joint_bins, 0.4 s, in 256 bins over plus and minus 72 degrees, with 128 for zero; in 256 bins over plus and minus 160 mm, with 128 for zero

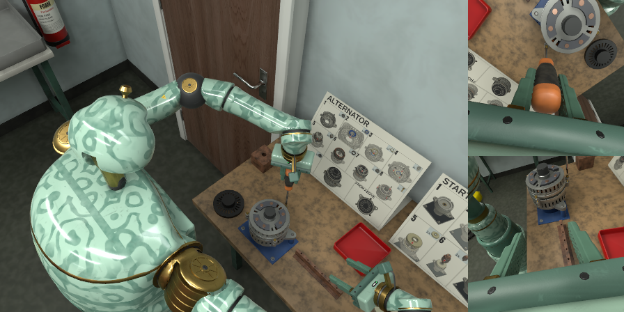R joints 60 74 -80 75 -58 95 -139, 395 -377 223, -2 88 -48, 100 2 -1, 60. L joints 106 -12 -112 60 -94 91 -109, 471 -97 287, 2 2 -100, -52 85 0, 29. Torso joints 462. Base. Camera -71 -521 1283, 38 47 -80, 76 -65 -3

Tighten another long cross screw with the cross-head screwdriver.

128 127 128 127 128 128 127 139 124 129 132 127 121 132 213 0 130 128 128 128
